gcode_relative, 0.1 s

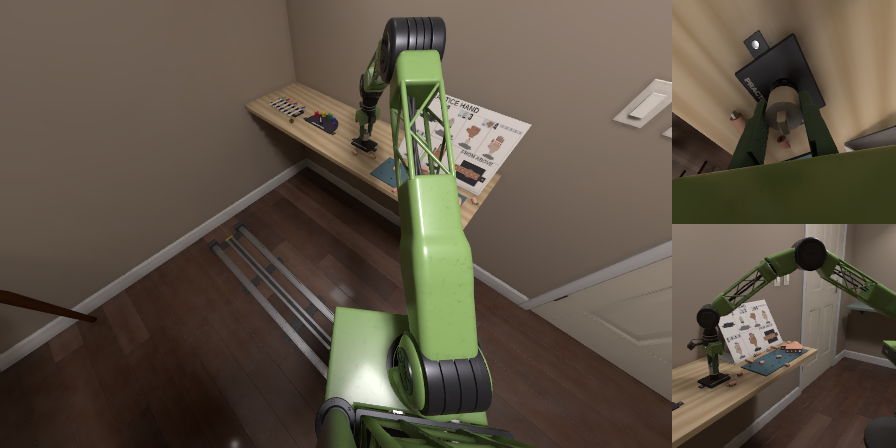R 1045 178 47, 0 0 -100, 62 -78 0, 37. Base. Camera 12 203 725, 57 7 -82, 12 -99 0

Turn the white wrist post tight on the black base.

G91 G1 X0.0 Y0.0 Z0.0 A0.0 B0.0 C-8.9 S31.6
